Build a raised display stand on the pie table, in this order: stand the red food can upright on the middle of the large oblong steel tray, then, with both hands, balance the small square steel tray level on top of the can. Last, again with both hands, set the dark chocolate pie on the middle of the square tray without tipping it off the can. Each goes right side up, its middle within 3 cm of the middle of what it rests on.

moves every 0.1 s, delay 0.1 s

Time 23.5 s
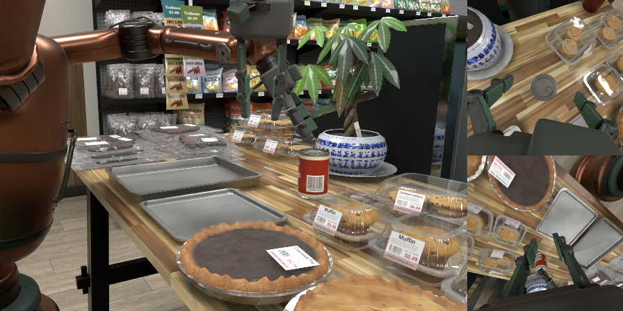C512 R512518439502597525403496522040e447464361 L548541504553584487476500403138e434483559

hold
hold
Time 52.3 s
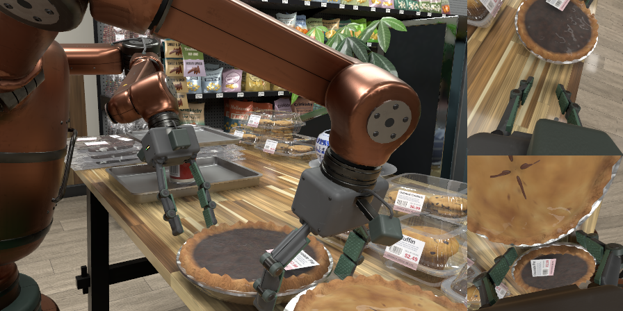C512 R524574381482595525419500441135e454475360 L482571439532584456419500442059e436497554

R493498509505500503486
R495495506506500504500 L500500499
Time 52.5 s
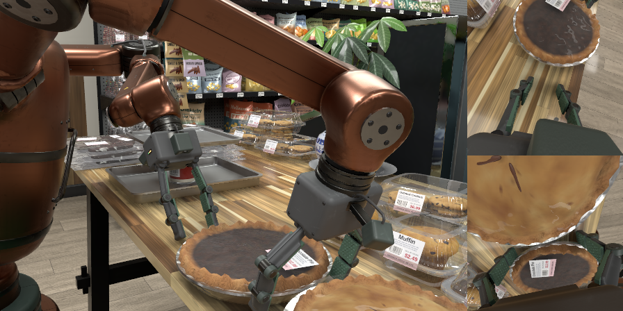C512 R523575382481594527419500442135e454475360 L483572438532584456419500442059e437498552

R497494505506500504473
R498493505506500504500
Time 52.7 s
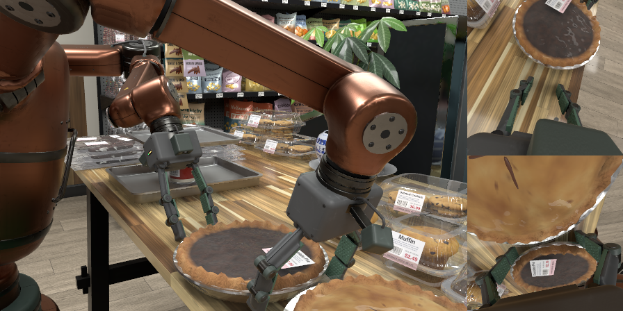C512 R522574383478593530419500442129e454476360 L483572438532584456419500442059e437498551

R497494505507500504469
R497496505507500504500
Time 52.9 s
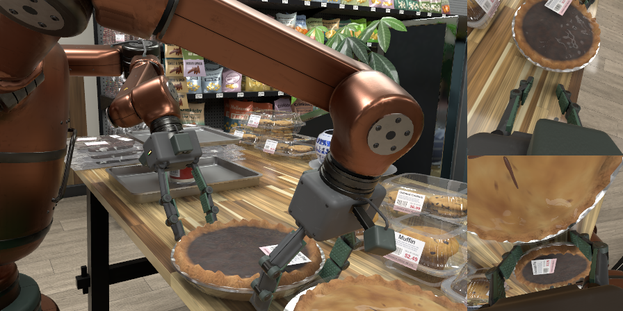C512 R522573383476592533419500442111e455477360 L483572438532584456419500442059e437498551

R497497505507500504474
R496497505506500504500
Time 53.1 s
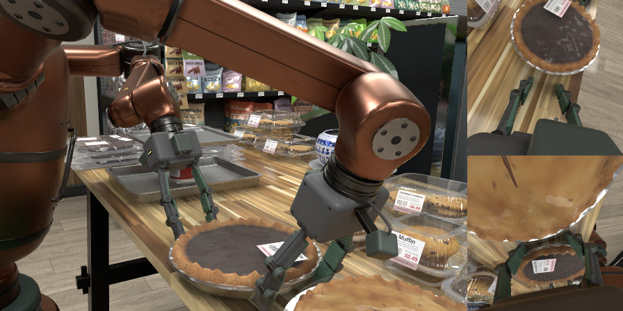C512 R522573384474590536419500442092e456478361 L483572438532584456419500442059e437498551

R496496506506500504472
R494497508506500504500
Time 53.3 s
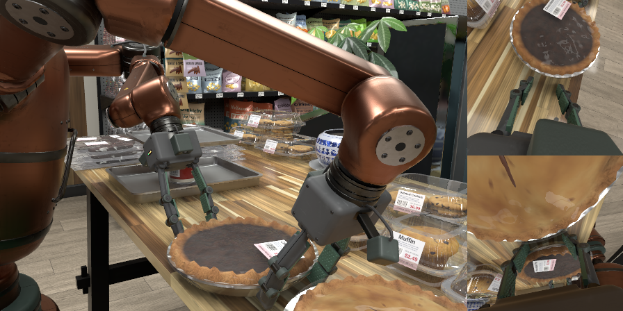C512 R521573384472588539419500442080e457479361 L483572438532584456419500442059e437498551

R493497510506500504500
R494498509
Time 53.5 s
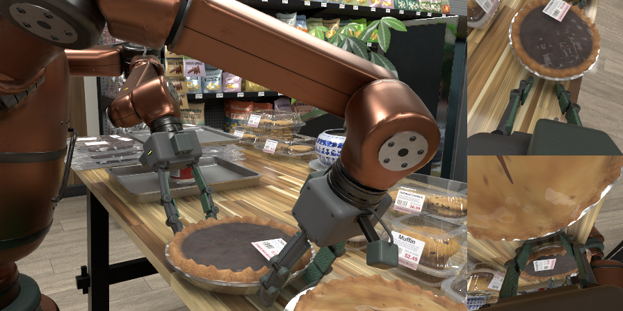C512 R520572385470586542419500442067e458480361 L483572438532584456419500442059e437498551

R496498506503500502500
hold
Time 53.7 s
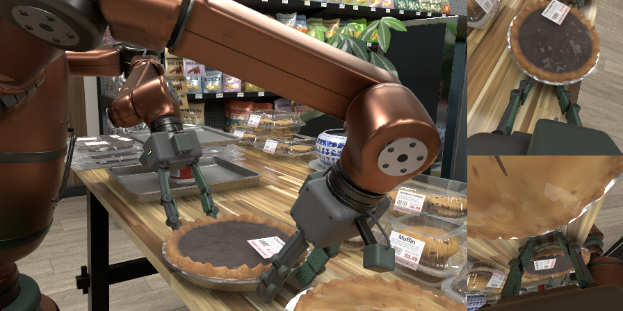C512 R519572387469584544419500442060e458480362 L483572438532584456419500442059e437498551

hold
hold
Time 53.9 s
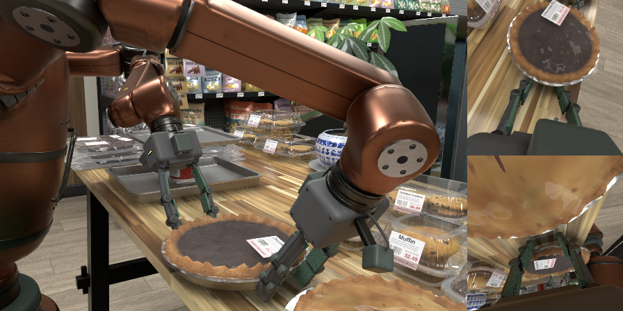C512 R519572387469584545419500442060e458481362 L483572438532584456419500442059e437498551

R499491501 L499492500e500492500
R499483501 L499484500e500486500
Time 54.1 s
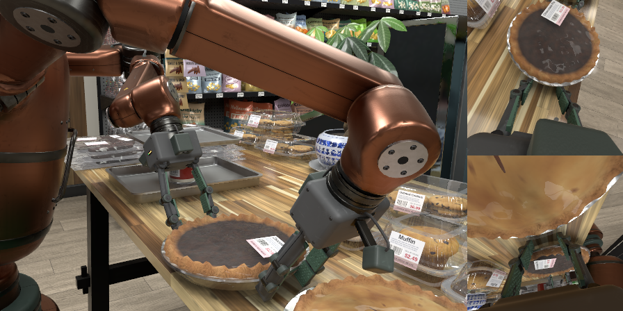C512 R519572387468584545419500442060e458481362 L483572438532584456419500442059e437498551

R499471501 L499472501e499479502
R499462503 L499462502e498475504
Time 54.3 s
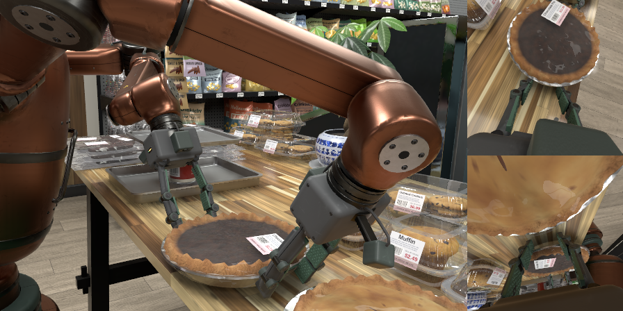C512 R519570387468584545419500442060e458480362 L483570438532584456419500442059e437497551

R496456510 L497455509e496471512
R493454519 L495452518e494469520
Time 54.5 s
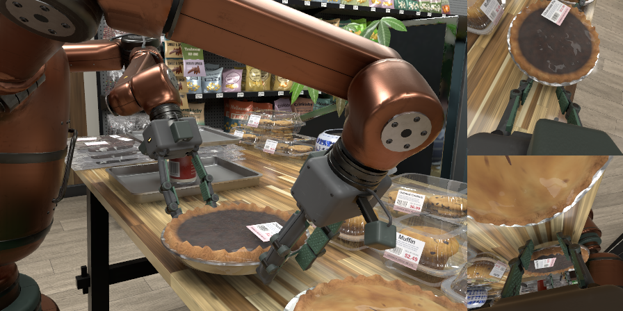C512 R519564387469584544419500442060e457478361 L483565438532584456419500442059e437493552

R489455532 L492453531e490470535
R486456542500501500500 L489455542499501500500e486470545
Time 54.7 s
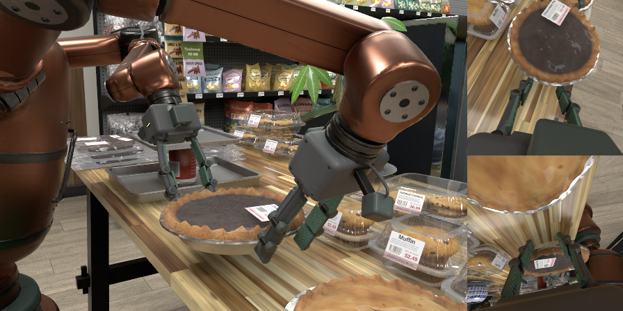C512 R518557390469584544418500442060e454475361 L482558441532584456419500442059e436488554

R484458549 L487457549e483474550
R483460552 L487459552499502500500e479474553
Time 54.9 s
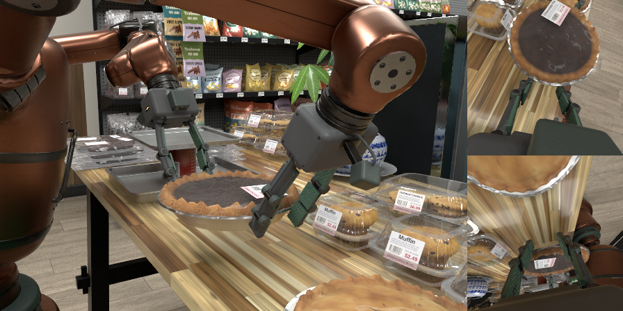C512 R516551396469584544418500443060e452472360 L480551448531584456418500442059e434484560

R483461553501501501500e488492496 L486460552
R483463554 L486461553
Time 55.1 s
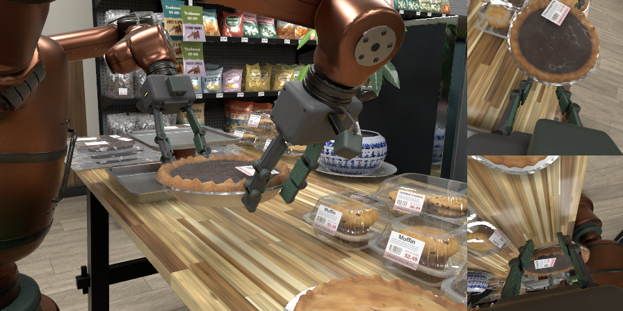C512 R514544404470585544418500443060e449469359 L478545456531584456418500443059e431480569

R482465556 L486463555499501499500
R481469558501501500500 L485467557
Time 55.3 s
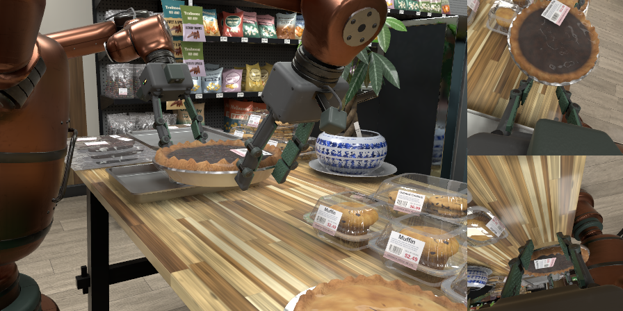C512 R511539413470584544417500444060e447468359 L475539465530584455418500443059e427476577

R480474561 L484474561500502499500
R479480564501502500500 L484480564
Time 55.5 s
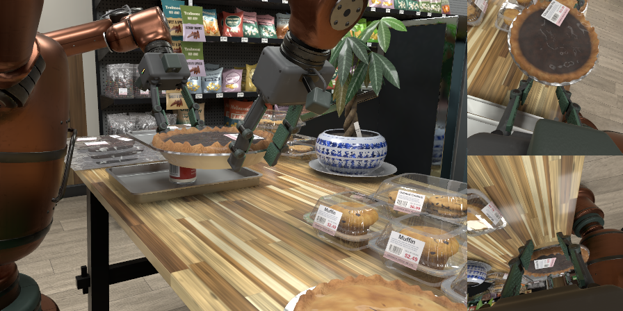C512 R508534422470585544417500444060e446468359 L473534474531584455417500444059e422473585

R478487566 L483486566500502500500
R478492568502502501500 L483491568e451500555
